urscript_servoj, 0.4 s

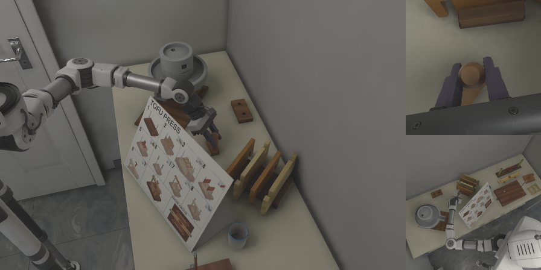R joints -39 77 95 98 96 53 14, 786 -221 75, 19 -54 -82, -95 -32 -1, 27. Torso joints 688. Base. Camera 206 -776 1020, 45 48 -75, 73 -68 0
servoj([-0.6822, 1.3393, 1.6522, 1.7130, 1.6798, 0.9287, 0.2441])
rq_move(192)
set_torso([0.688])
set_base([0.000, 0.000, 0.0000])

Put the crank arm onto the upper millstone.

servoj([-0.6902, 1.3819, 1.6149, 1.7408, 1.6540, 0.9599, 0.2053])
rq_move(255)
